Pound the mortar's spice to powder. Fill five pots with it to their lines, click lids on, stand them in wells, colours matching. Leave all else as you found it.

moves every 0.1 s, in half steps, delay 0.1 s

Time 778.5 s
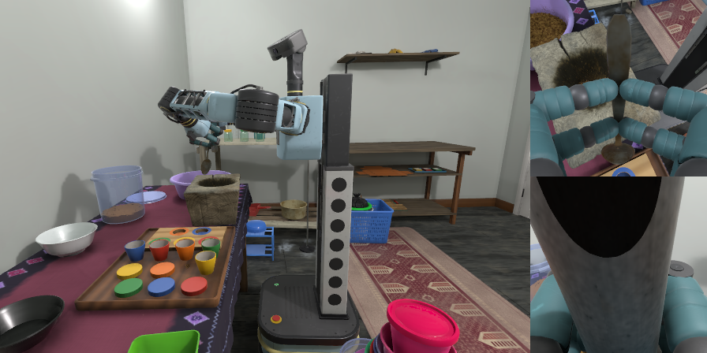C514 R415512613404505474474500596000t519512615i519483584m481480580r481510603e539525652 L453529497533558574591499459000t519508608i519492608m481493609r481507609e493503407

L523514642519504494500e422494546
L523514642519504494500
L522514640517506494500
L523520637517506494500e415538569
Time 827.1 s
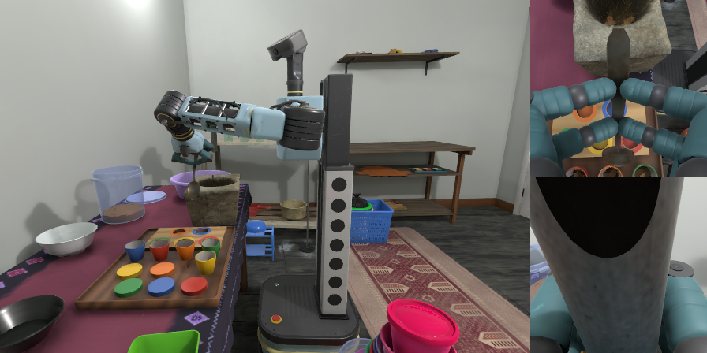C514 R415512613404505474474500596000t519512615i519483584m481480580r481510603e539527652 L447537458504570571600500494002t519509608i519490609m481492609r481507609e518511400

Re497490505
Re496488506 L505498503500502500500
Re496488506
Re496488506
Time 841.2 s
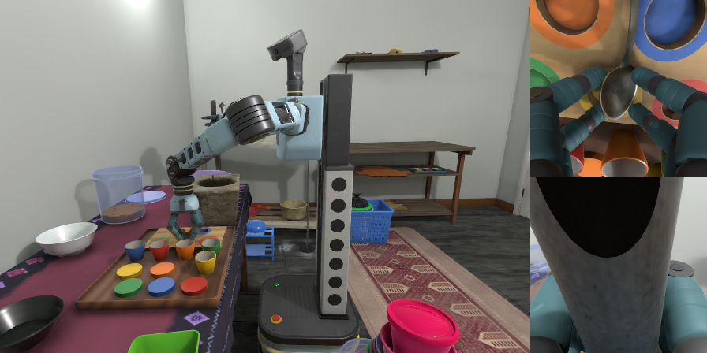C514 R415512613404505474474500596000t519512615i519483584m481480580r481510603e539527652 L436596446501600495599500515013t519515629i519487628m481487628r481514628e492508407

Lt500495500m500506499r500494499
Lt500496500m500506499r500494499
Lt500496500i500504499m500505499
Lt500496499i500504499m500506498r500495499
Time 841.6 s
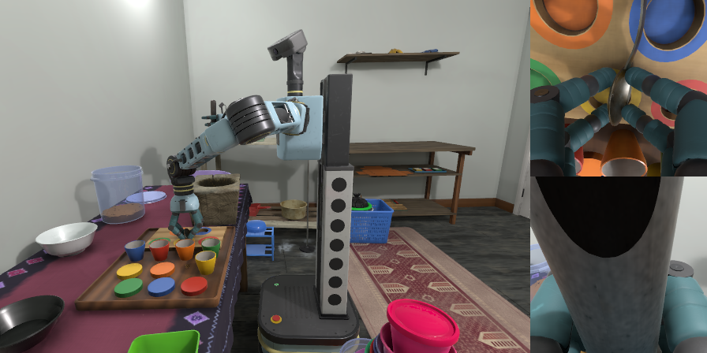C514 R415512613404505474474500596000t519512615i519483584m481480580r481510603e539527652 L437595446501600495599500515006t519512629i519491627m481490628r481510628e492508407

Lt500496499i500505499m500506498r500495499
Lt500496499r500494498
hold
hold
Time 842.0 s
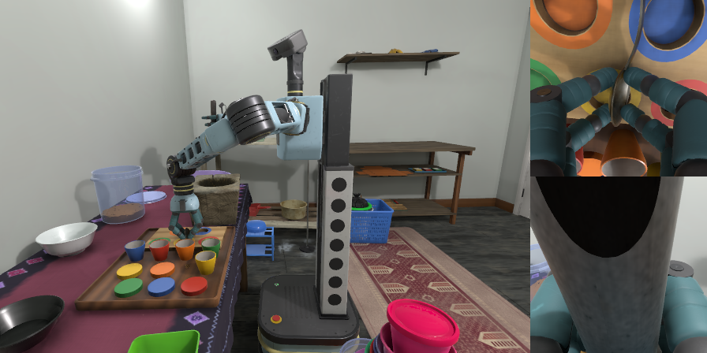C514 R415512613404505474474500596000t519512615i519483584m481480580r481510603e539527652 L437595446501600495599500515004t519511629i519492628m481490628r481510628e492508407

Lt500495498i500506498m500508497r500492497
Lt500495498i500507497
L501498496m500509496
L501490496
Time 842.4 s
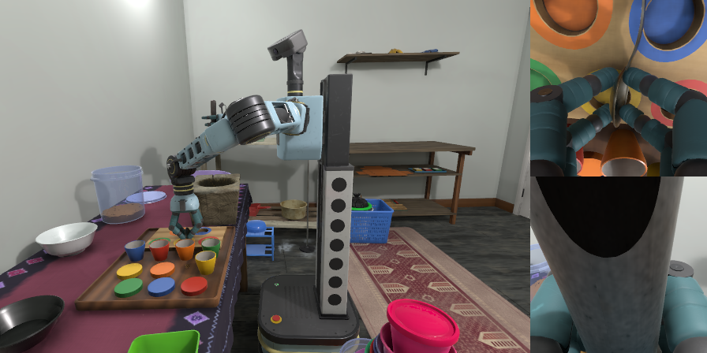C514 R415512613404505474474500596000t519512615i519483584m481480580r481510603e539527652 L437595446501600495599500515001t518510628i519493628m481492628r481508628e492508407

L502482493
L502474493i500504498m500506497
L504468486m500506498r500493497
L504460480
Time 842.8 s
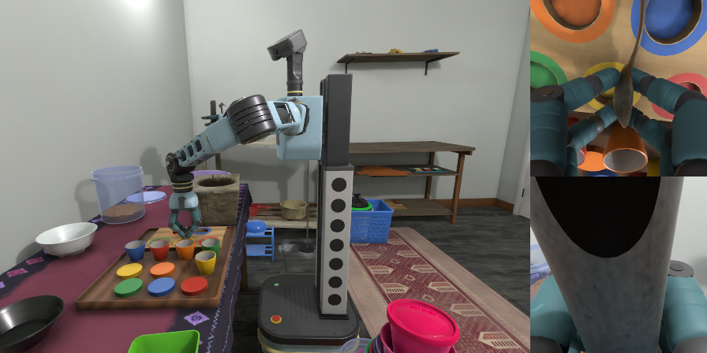C514 R415512613404505474474500596000t519512615i519483584m481480580r481510603e539527652 L436592445501600495599500515000t518509628i519494627m481493627r481508628e494508406

L503454472
L502448466
L503456470
hold
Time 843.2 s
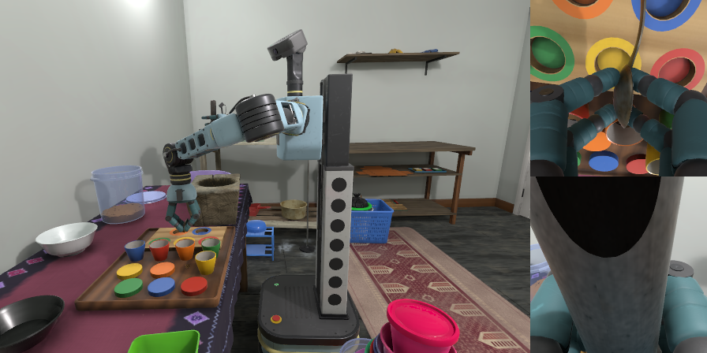C514 R415512613404505474474500596000t519512615i519483584m481480580r481510603e539527652 L436584440501600495599500515000t518509628i519494627m481493628r481508628e499507404

L503486491
hold
hold
hold
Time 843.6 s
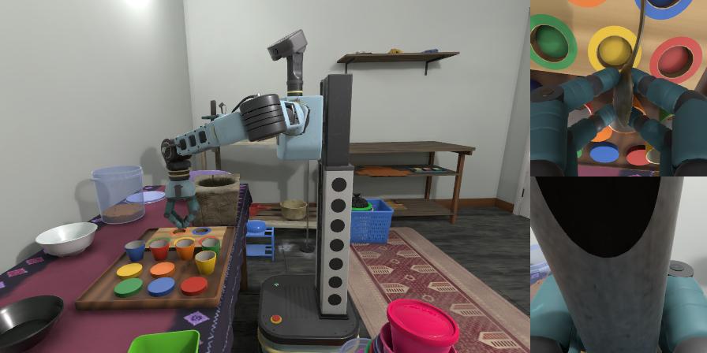C514 R415512613404505474474500596000t519512615i519483584m481480580r481510603e539527652 L436583439501600495599500515000t518509628i519494627m481493628r481508628e500507404

L503462495500512500500
L504426492502524499500
L503392491502534499500
L504382492502538499500
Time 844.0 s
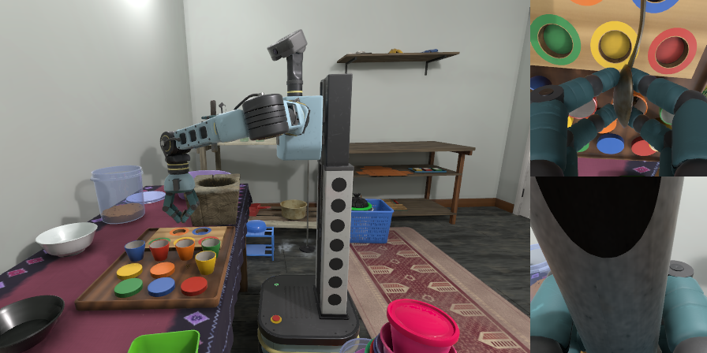C514 R415512613404505474474500596000t519512615i519483584m481480580r481510603e539527652 L437573439500600495600500505000t518509628i519494627m481493628r481508628e502506403

L503392501499542498500
L501414516496544495500
L499448536493546492500
L498474551490544489500
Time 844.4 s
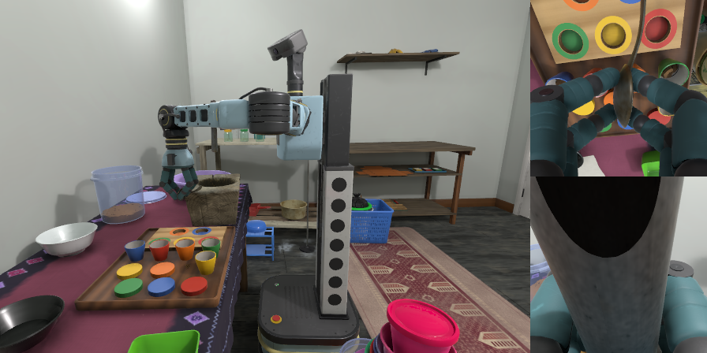C514 R415512613404505474474500596000t519512615i519483584m481480580r481510603e539527652 L436558441501600494598498480000t518509628i519494627m481493628r481508628e501504403

L496490560487544487500e434468530
L497496564487544487500e431468535
L498498566487544487500e431472539
L499500563488544489500e434474542
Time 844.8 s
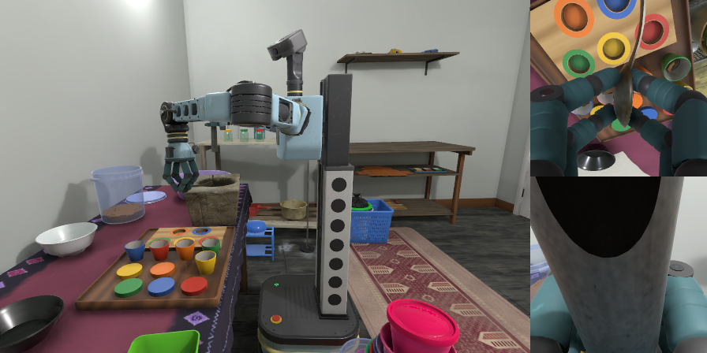C514 R415512613404505474474500596000t519512615i519483584m481480580r481510603e539527652 L435557451506599485589489457000t518509628i519494627m481493628r481508628e490499408

L497500564490544489500i500504499
L497500564490544489500
L498500566489544487500
L500500565488544489500
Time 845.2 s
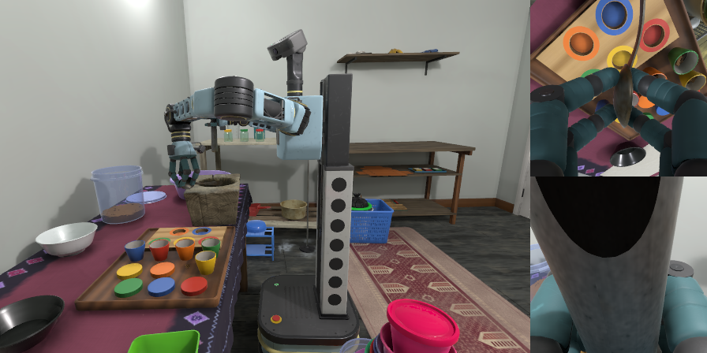C514 R415512613404505474474500596000t519512615i519483584m481480580r481510603e539527652 L434557462508597477575479437000t518509628i519493628m481493628r481508628e480495416

L499500563488542489500i500504498m500507497
L499500563488542489500
L499500563488544489500
L499500563488544489500e451484570
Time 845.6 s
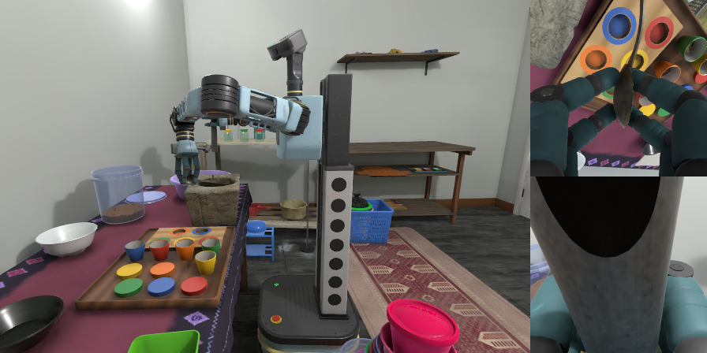C514 R415512613404505474474500596000t519512615i519483584m481480580r481510603e539527652 L434557473507594467556469423000t518509628i519494628m481493628r481508628e470493426

L499500563490544489500
L499500563489544487500
L497500564489544487500
L499502563488542489500
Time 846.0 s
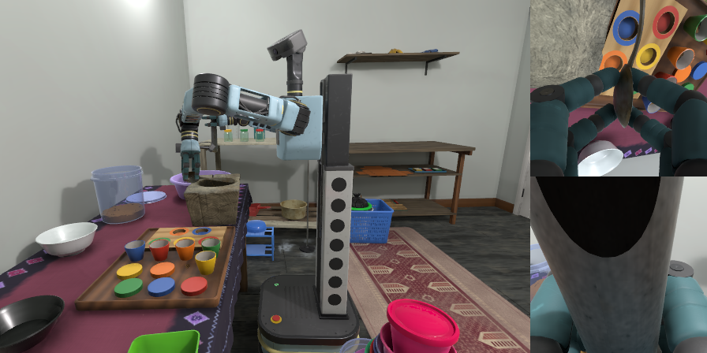C514 R415512613404505474474500596000t519512615i519483584m481480580r481510603e539527652 L433557484505591460532460414000t518509628i519494628m481493628r481508628e463492438

L500510559489540491500
L500520552491536490500
L501528535494526494500
L504534518
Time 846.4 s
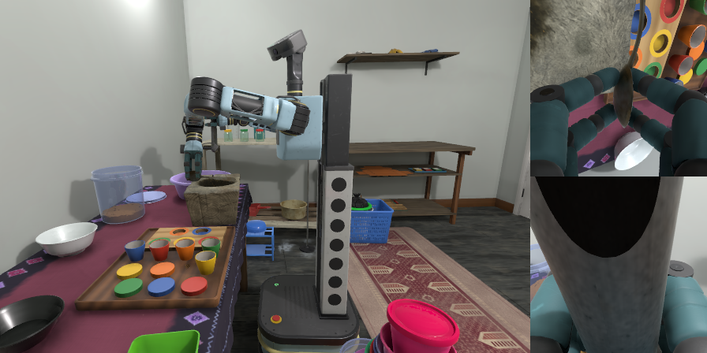C514 R415512613404505474474500596000t519512615i519483584m481480580r481510603e539527652 L432560493501588453511453412000t518509628i519494628m481493628r481508628e458493449

L503536503
L503534497
L503524497
hold
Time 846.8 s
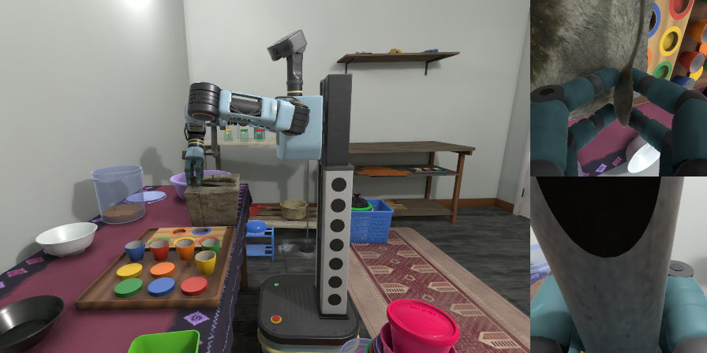C514 R415512613404505474474500596000t519512615i519483584m481480580r481510603e539527652 L432566493501588453509453412000t518509628i519494628m481493628r481508628e457496450

hold
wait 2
Lt500498499i500502499m500503498r500496498
L503496497t500501500i500500501m500500499r500499500
L503494497t500502500i500498500m500498500r500502500
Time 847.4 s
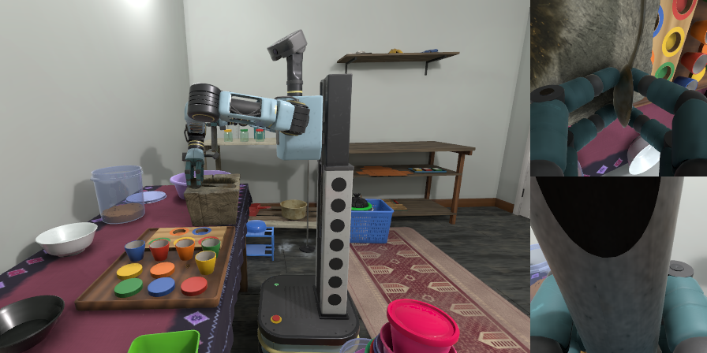C514 R415512613404505474474500596000t519512615i519483584m481480580r481510603e539527652 L432566494501588453509453412000t518510628i519493628m481492628r481508628e457496450

L503492497t500504500i500496500m500496500r500505500
L503492497504500501500t500512501i500486501m500487502r500513501
L503492497509500501500t500526502i500472502m500473502r500527502
L503494497511500501500t500528503i500469503m500470503r500529503
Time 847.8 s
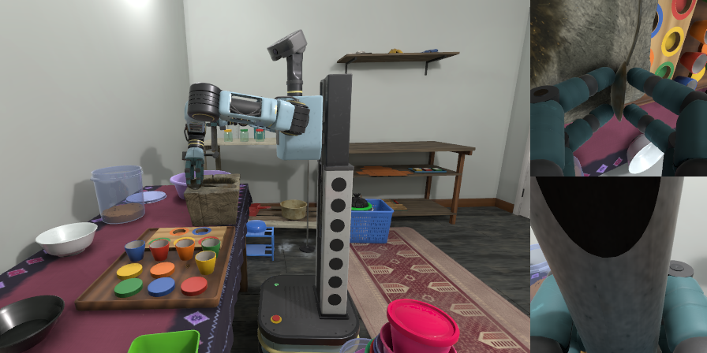C514 R415512613404505474474500596000t519512615i519483584m481480580r481510603e539527652 L432565494500589455509455411024t518522629i519482629m481481629r481519629e458496449

L503494495511502503500r500523502
L503498497513502502500i500479501m500483501
L501500497513500502500t500504500i500480500m500484500r500506500e507496483
L501502497513500500500i500479500m500485500r500503500
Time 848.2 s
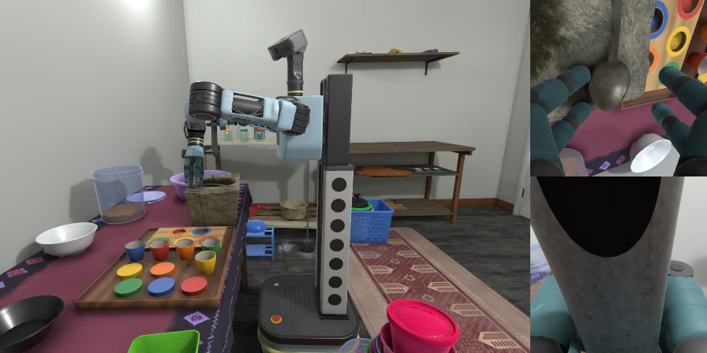C514 R416512613404505474474500596000t519512615i519483584m481480580r481510603e539527652 L432564493499592461509461408059t518542631i519466630m481464631r481541631e459495445

L501502497511500501500i500480500m500485500
L503504497511500501500i500481500
L503504497511500501500i500483499m500490499
L503506497511500501500i500484499m500493499
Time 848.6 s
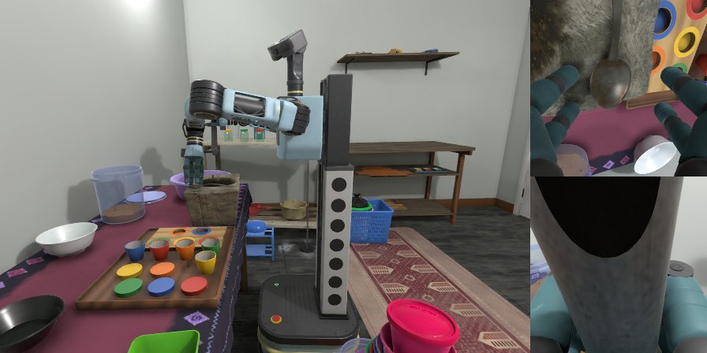C514 R415512613404505474474500596000t519512615i519483584m481480580r481510603e539527652 L432564493499595467509468406069t518543631i519458631m481453631r481542631e461495442

L503506497511500501500m500496499
L503506497511500503500m500502500
L503504497511500503500m500507501
L503504495511500503500i500491499m500508501
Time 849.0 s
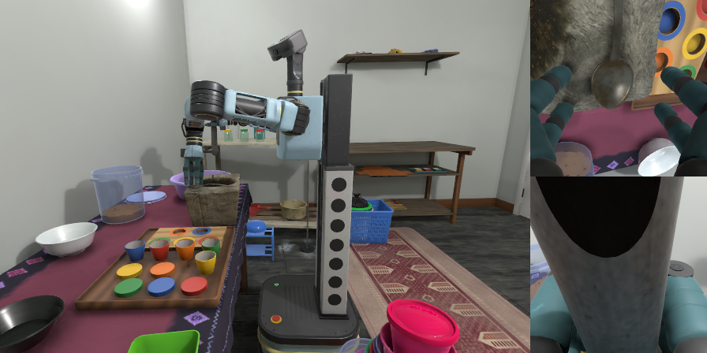C514 R415512613404505474474500596000t519512615i519483584m481480580r481510603e539527652 L432564494498597474509474404075t518543631i519451631m481451630r481542631e462495438

L505500496513500502500i500493499
L513474496522500503500i500498500
L530446497532502507500i500503500
L566444498531502511500i500509501
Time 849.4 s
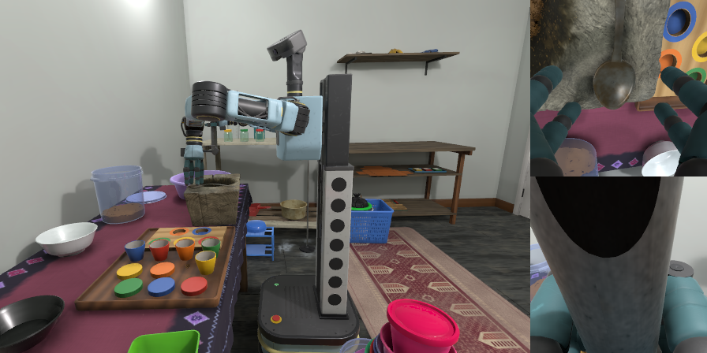C514 R415512613404505474474500596000t519512615i519483584m481480580r481510603e539527652 L433561494496599485509485401080t518543631i519446630m481457631r481542631e466495432

L606460502524502517500i500510501e553488435
L628478505517502520500e547488449
L626486508512502517500i500505500
L592494504508502512500
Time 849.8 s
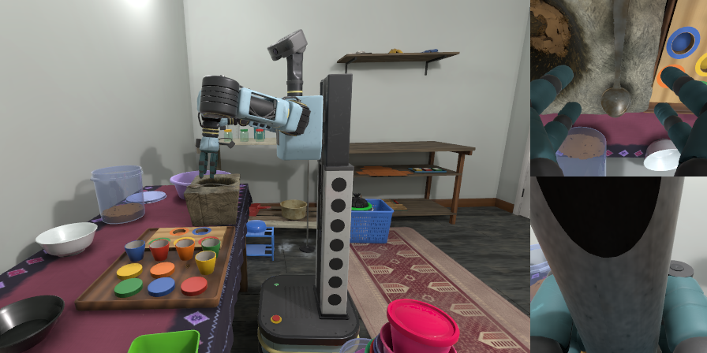C514 R415512613404505474474500596000t519512615i519483584m481480580r481510603e539527652 L451556495485599497508498400071t518543631i519456631m481457631r481542631e474494422

hold
hold
hold
hold
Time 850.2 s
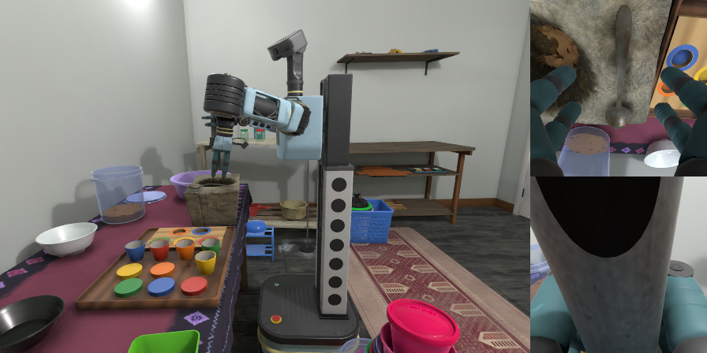C514 R415512613404505474474500596000t519512615i519483584m481480580r481510603e539527652 L456556495483598499508500400070t518543631i519457631m481457631r481542631e476494420

L505498496
Lt500501500i500499500m500499500r500502500
Lt500507501i500493501m500493501r500508501
Lt500515501i500485501m500485501r500516501
Lt500520500i500480500m500480500r500520500
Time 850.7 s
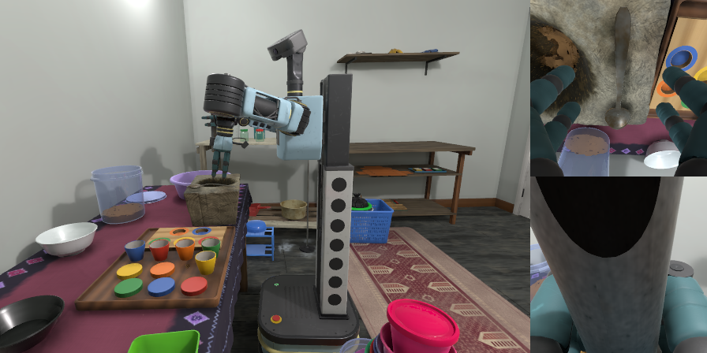C514 R415512613404505474474500596000t519512615i519483584m481480580r481510603e539527652 L457556495483599499508500400082t518549632i519452632m481451632r481548632e476494420

Lt500517499i500482499m500483499r500518499
hold
Lm500495499
hold
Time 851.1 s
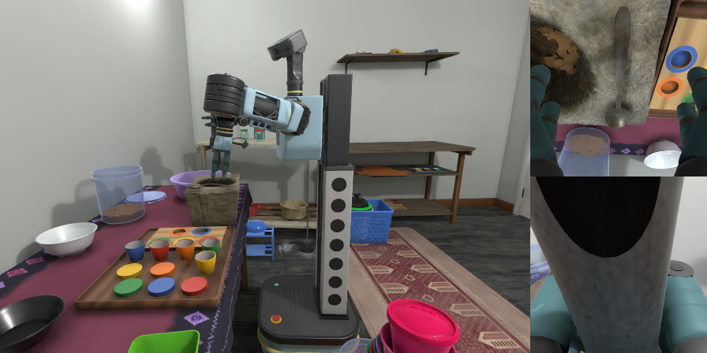C514 R415512613404505474474500596000t519512615i519483584m481480580r481510603e539527652 L457556495483599499508500400112t518566631i519434631m481434631r481566631e476494420

hold
L503502497t500488500i500513500m500512500r500488500
hold
L506504498t500489500i500512500m500512500r500488500
L506506498t500490499i500511499m500511499r500489499
L505506496t500489499i500511498m500511499r500489500
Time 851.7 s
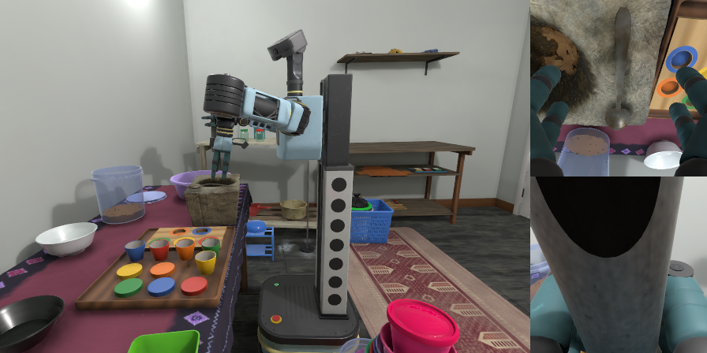C514 R415512613404505474474500596000t519512615i519483584m481480580r481510603e539527652 L457556495483599499508500400092t518554631i519446631m481446631r481554631e476494420

L505506496t500489495i500512494m500511494r500489495
L505506496t500487487i500514487m500513487r500488488
L505506496t500484483i500517483m500517483r500484484
L505506496t500486485i500514485m500514485r500485484
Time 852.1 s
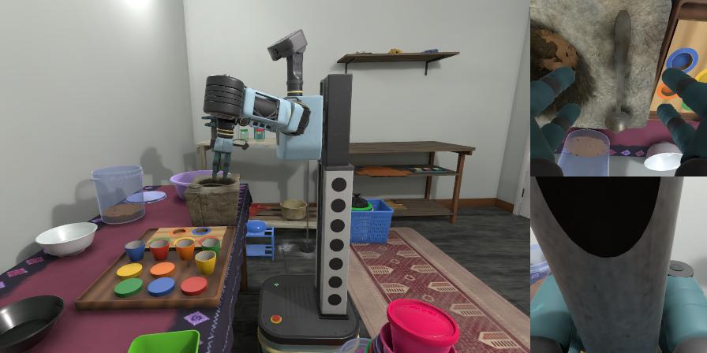C514 R415512613404505474474500596000t519512615i519483584m481480580r481510603e539527652 L457557495483599499508500400061t518538624i519461624m481461624r481541625e475494420

L505506496t500490490i500510489m500511489r500488488
L508506498t500491494i500508493m500509493r500491492
L508506498500502500500i500507496m500508496r500492495
L508506498t500499499i500502499m500502499r500498499
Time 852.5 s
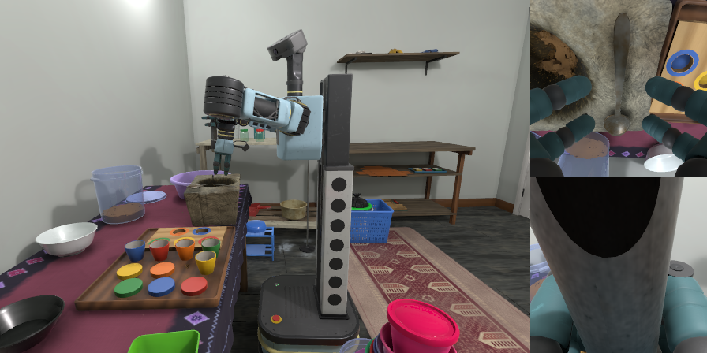C514 R415512613404505474474500596000t519512615i519483584m481480580r481510603e539527652 L458559495483599499508500400033t519524610i519475611m481475611r481526611e475495420

L505508496t500498499i500502499m500501498r500499498
L505508496t500498499i500502498m500503498r500498498
L505508496t500495498i500506497m500507497r500494497
L507506496t500499499i500503499m500503499r500497499
